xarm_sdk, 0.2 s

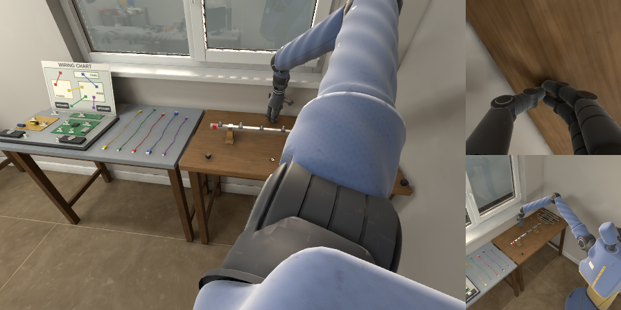R 372 -1145 25, 9 -24 -97, 21 95 -22, 0, tips 0 -8 176, 15 9 177, -15 10 179. Base. Head -63 40. Camera 91 -86 653, 35 -68 -64, -89 -45 0
arm.set_servo_cartesian([371.8, -1144.6, 24.6, -167.1, 7.9, 169.5])
arm.set_gripper_position(0)
arm.move_thumb(0.0, -7.7, 176.1)
arm.move_index(15.2, 9.1, 176.9)
arm.move_middle(-15.2, 10.3, 178.5)
base.move(0.0, 0.0, 0.0)
head.move(-63.0, 39.8)

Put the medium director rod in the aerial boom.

arm.set_servo_cartesian([366.1, -1144.1, 30.7, -166.9, 7.4, 171.1])
arm.move_thumb(0.0, 2.8, 171.1)
arm.move_index(15.2, 3.7, 174.7)
arm.move_middle(-15.2, -1.6, 173.5)
